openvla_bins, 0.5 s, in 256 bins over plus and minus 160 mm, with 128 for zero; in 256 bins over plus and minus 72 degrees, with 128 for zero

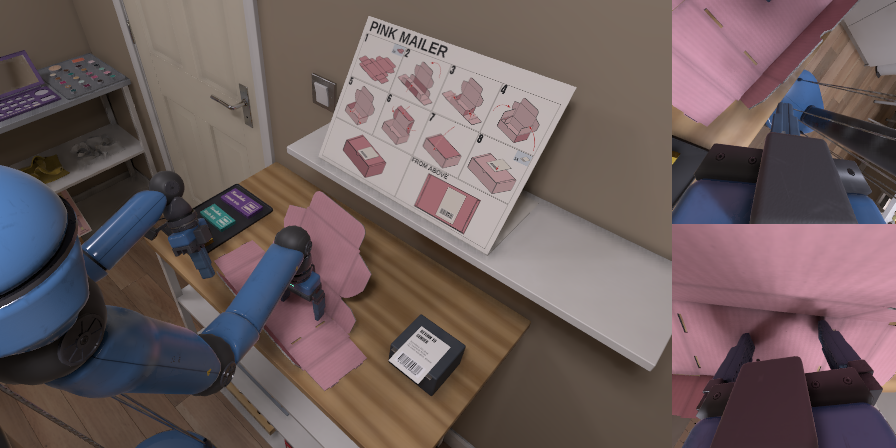R -83 196 1155, 3 70 72, 84 38 -40, 93. L -309 116 1136, 32 89 33, -26 42 -87, 0. Base. Camera 1808, 0 -72 -70

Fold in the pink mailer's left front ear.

128 128 128 128 128 128 255 117 144 153 89 85 105 1 128 128 128
